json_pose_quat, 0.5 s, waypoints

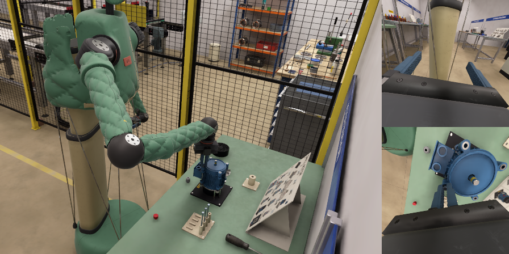R 598 -239 189, -1 0 -100, 96 30 -1, 9. L -27 354 -4, -38 -92 4, -92 37 -10, 110. Base. Camera 656 -1449 1036, -10 88 -47, 99 15 7
{"right": {"position": [0.598, -0.239, 0.189], "rotation": [0.004, -0.594, -0.805, 0.002], "gripper": 0.009}, "left": {"position": [-0.027, 0.354, -0.004], "rotation": [0.576, 0.356, -0.596, 0.432], "gripper": 0.110}, "base": [0.000, 0.000, 0.000]}

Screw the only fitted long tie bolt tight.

{"right": {"position": [0.597, -0.239, 0.189], "rotation": [0.003, -0.596, -0.803, 0.001], "gripper": 0.024}, "left": {"position": [-0.027, 0.353, -0.004], "rotation": [0.574, 0.353, -0.600, 0.431]}}
